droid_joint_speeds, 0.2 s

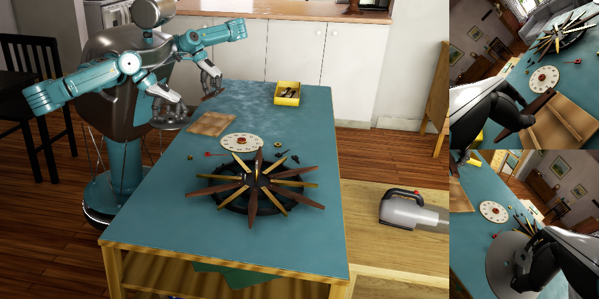R joints 109 86 -61 123 94 -74 13, 519 -342 163, 1 0 -100, 91 42 0, 20, tips 16 22 107, 18 69 108, 6 45 62. L joints 132 16 -85 126 74 -99 107, 480 10 141, 0 0 -100, -100 2 0, 9, tips 15 -29 124, 15 -61 125, 7 -44 64. Torso joints 54. Base. Camera 1163 -1270 655, -39 80 -47, 90 44 1

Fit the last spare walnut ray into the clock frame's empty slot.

[0.00, 0.00, 0.00, 0.00, 0.00, 0.00, 0.00, 0.95, 0.000, 0.000, 0.000, 0.000, 0.000, 0.000, 0.000, 0.000, 0.000, 0.00, 0.00, 0.00, 0.00, 0.00, 0.00, 0.00, 1.00, 0.000, 0.000, 0.000, 0.000, 0.000, 0.000, 0.000, -0.005, -0.007, 0.000, 0.000, 0.000, 0.00]
